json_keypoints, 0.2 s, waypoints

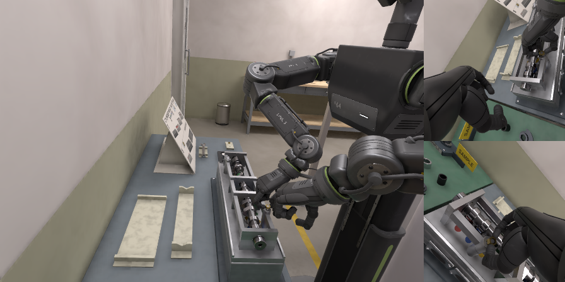R 395 108 1020, 0 0 -100, 100 5 0, 7, tips 15 24 91, 16 50 92, 5 37 55, -8 35 50, -18 34 45. L 431 278 1125, 0 0 -100, -68 73 0, 12, tips 14 -22 91, 14 -57 91, 5 -36 62, -8 -34 56, -18 -33 50. Base. Camera 679 625 1454, -19 -90 -40, -98 18 8
{"right": {"points": [394.3, 108.0, 1139.8, 381.2, 107.8, 1019.7, 408.0, 109.0, 1019.8], "thumb": [14.8, 23.6, 90.5], "index": [15.7, 49.6, 91.6], "middle": [5.3, 36.6, 55.3], "ring": [-8.2, 34.6, 50.0], "little": [-18.0, 33.9, 45.2]}, "left": {"points": [431.4, 278.0, 1244.6, 420.5, 289.7, 1124.6, 442.1, 266.3, 1124.6], "thumb": [14.2, -22.1, 90.7], "index": [14.3, -56.8, 91.1], "middle": [5.1, -36.3, 62.3], "ring": [-8.5, -33.7, 55.9], "little": [-17.5, -32.9, 50.3]}, "base": [0.0, 0.0, 0.000]}

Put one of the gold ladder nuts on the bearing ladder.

{"right": {"points": [394.4, 108.0, 1139.7, 377.3, 107.6, 1019.6, 411.9, 109.2, 1019.7], "thumb": [13.8, 16.6, 90.5], "index": [14.7, 58.6, 91.6], "middle": [5.3, 36.6, 58.4], "ring": [-8.2, 34.6, 52.0], "little": [-18.0, 33.9, 46.2]}, "left": {"points": [431.5, 277.8, 1244.6, 420.7, 289.6, 1124.7, 442.2, 266.4, 1124.6], "thumb": [14.3, -22.5, 90.5], "index": [14.1, -56.8, 91.2], "middle": [5.0, -36.3, 62.3], "ring": [-8.6, -33.5, 55.5], "little": [-17.2, -33.0, 50.4]}, "base": [-0.1, 0.1, 0.000]}
